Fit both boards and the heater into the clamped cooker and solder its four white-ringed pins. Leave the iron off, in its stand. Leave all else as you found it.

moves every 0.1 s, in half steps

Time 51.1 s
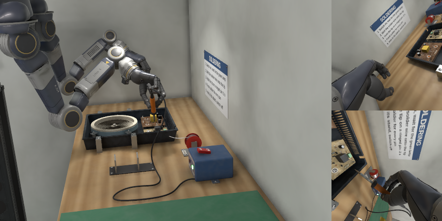C517 R486600599510568427599500514010t516535625i521561624m504559622r490541566l478539560e408603585 L465602722516598495406517529031t515476624i524430626m507430625r490460566l479461560e380601704

R553498425
R551500424
R551500424
R548502426
R535512439
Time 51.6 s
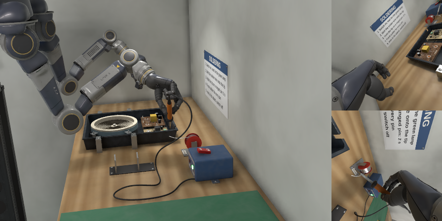C517 R500600579510568427599501514010t516535625i521561624m504559622r490541566l478539560e411603581 L465602722516598495406517529031t515476624i524430626m507430625r490460566l479461560e380601704

R517524457
R503524474
R495518488
R490512491
R488508491
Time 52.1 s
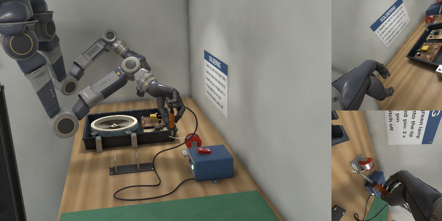C517 R501606573510568427599500514010t516535625i521561624m504559622r490541566l478539560e408605577 L465602722516598495406517529031t515476624i524430626m507430625r490460566l479461560e379601704

R489506493
R495502497
hold
hold
hold
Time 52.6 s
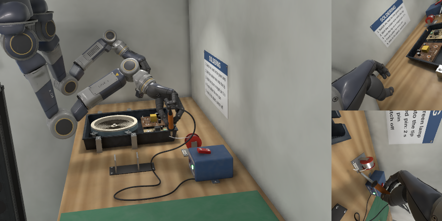C517 R500606573510568427599500514010t517535625i521561624m504559622r490541566l478539560e407605577 L465602722516598495406517529031t515476624i524430626m507430625r490460566l479461560e380601704

hold
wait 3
R502486501
R502474507
R495468528
R485468550
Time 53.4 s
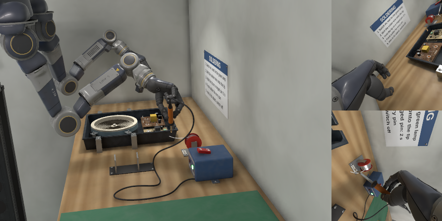C517 R500601577510568427599500514010t516535625i521561624m504559622r490541566l478539560e409604579 L465602722516599495406517529031t515476624i524430626m507430625r490460566l479461560e380601704

R471480571
R459494584
R456502590
R456502590
R456502590e498490539
